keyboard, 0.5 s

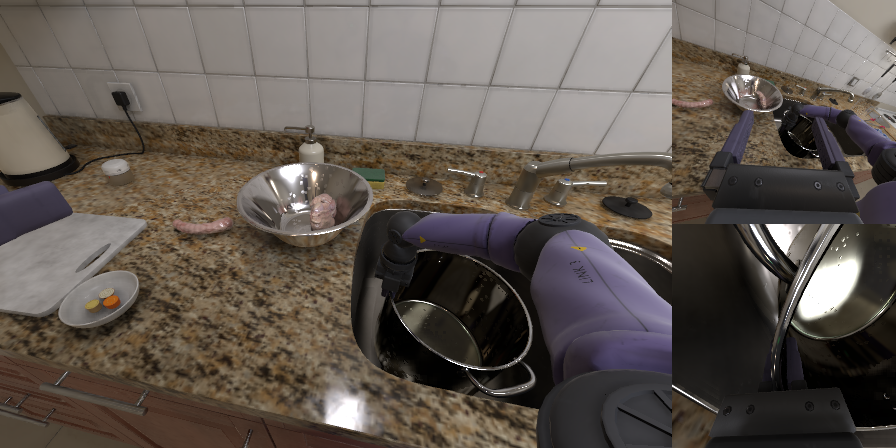R 115 484 377, -4 100 2, 94 4 -35, 6. L -175 83 120, 44 7 90, 88 -26 -40, 68. Head -34 38. Camera 1317, 0 62 79, 100 0 0

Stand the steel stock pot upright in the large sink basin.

R> a3 f24 s2 k1 l3 x5 L> a2 s1
